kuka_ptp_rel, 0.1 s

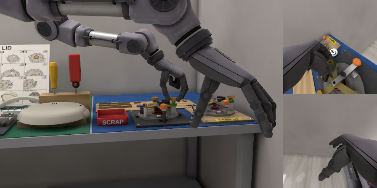R joints 28 -15 58 161 50 -170, 623 -9 113, 0 0 -100, 100 0 0, 96, tips 15 -12 123, 26 105 124, 5 106 125, -16 106 122, -40 102 103. L joints -8 25 90 13 -46 20, 432 449 69, 0 -1 -100, -97 -25 0, 19, tips 15 -30 124, 22 -64 125, 5 -64 126, -12 -42 56, -28 -39 52. Torso joints 756. Base. Camera 627 -523 253, -30 94 -17, 95 30 -1

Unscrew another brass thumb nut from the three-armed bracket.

L: PTP_REL {A1 1.64, A2 -2.98, A3 -1.63, A4 -8.93, A5 -4.68, A6 12.70}
L: GRIP(4.1)
